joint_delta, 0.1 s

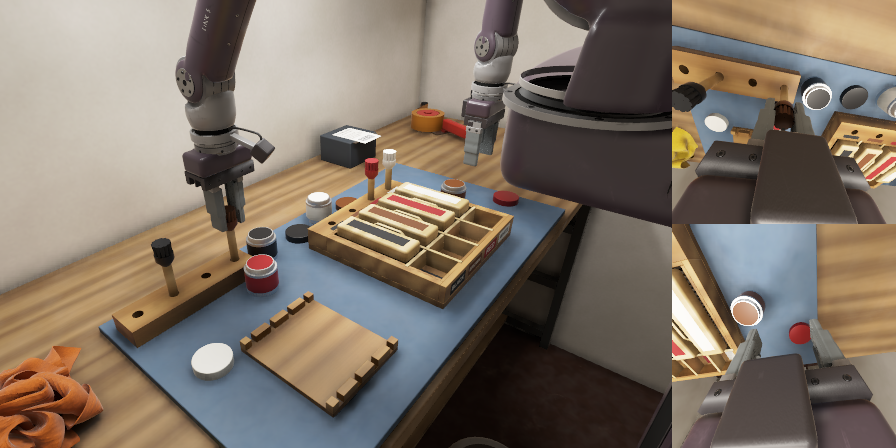R joints 25 36 44 96 0 3 -25, 343 -318 918, 1 0 -100, 0 -100 0, 70. L joints 3 60 23 64 0 33 -2, 539 211 924, 0 0 -100, 1 -100 0, 27. Torso joints 867. Base. Camera -7 579 1276, 56 -66 -50, -77 -64 -2

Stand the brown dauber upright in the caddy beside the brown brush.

L500468500520500514500474 B500500500
